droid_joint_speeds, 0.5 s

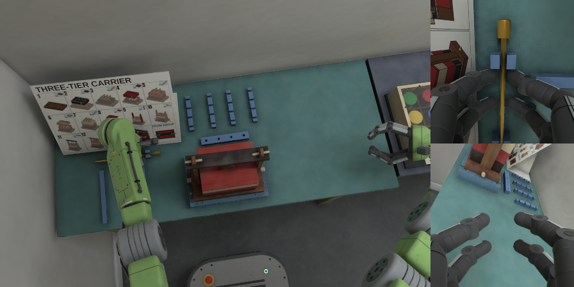R joints 51 35 30 14 120 -154 4, 492 -413 178, 25 87 -43, 87 0 50, 27, tips 18 -21 146, 18 22 147, -18 21 146, -18 -22 146. L joints 10 23 29 31 32 -101 21, 597 288 16, 0 0 -100, -100 1 0, 10, tips 18 13 147, 18 -13 147, -18 -14 147, -18 14 147. Torso joints 777. Base. Camera 268 67 1235, 26 -3 -96, -14 -99 -1

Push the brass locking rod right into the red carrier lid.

[0.00, 0.00, 0.00, 0.00, 0.00, 0.00, 0.00, 0.79, 0.000, 0.000, 0.000, 0.000, 0.000, 0.000, 0.000, 0.000, 0.000, 0.000, 0.000, 0.000, 0.00, -0.01, 0.00, 0.00, 0.00, 0.00, 0.00, 1.00, 0.000, -0.007, -0.001, 0.000, 0.010, -0.002, 0.000, 0.014, -0.001, 0.000, -0.011, 0.000, 0.000, 0.000, 0.000, 0.000]
